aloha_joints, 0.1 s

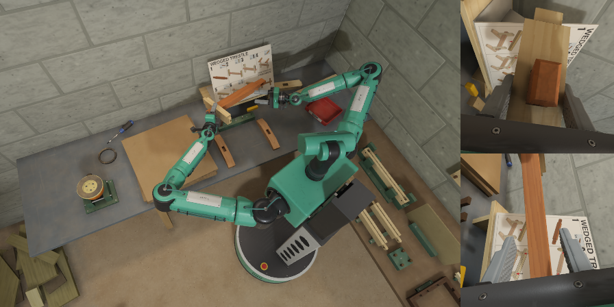R joints 130 62 -146 130 -36 -23 -128, 584 -194 291, 75 63 -19, 25 0 97, 54. L joints 93 44 -104 111 -13 -16 23, 660 29 277, 61 -77 -16, 23 -2 97, 56. Torso joints 581. Base. Camera -68 611 1527, 34 -33 -88, -64 -77 5
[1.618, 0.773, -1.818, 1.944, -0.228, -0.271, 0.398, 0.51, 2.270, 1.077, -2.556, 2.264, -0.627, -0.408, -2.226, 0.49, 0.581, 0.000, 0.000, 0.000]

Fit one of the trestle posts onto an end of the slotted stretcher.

[1.597, 0.776, -1.798, 1.944, -0.241, -0.270, 0.403, 0.41, 2.299, 1.096, -2.562, 2.339, -0.258, -0.554, -2.555, 0.49, 0.582, 0.000, 0.000, 0.000]
